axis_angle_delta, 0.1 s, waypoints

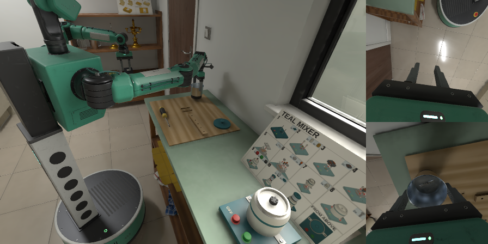R 809 -175 109, -1 0 -100, -47 -88 0, 94. L 547 303 190, 0 1 -100, -88 48 0, 40. Base. Camera -205 -896 647, 63 53 -57, 65 -76 3

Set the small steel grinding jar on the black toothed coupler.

right position: -0.1 0.0 1.2; rotation: 0.27 -0.96 0.00 0.4; gripper: 9.0
left position: 0.0 0.0 0.0
base: 0.0 0.0 0.0
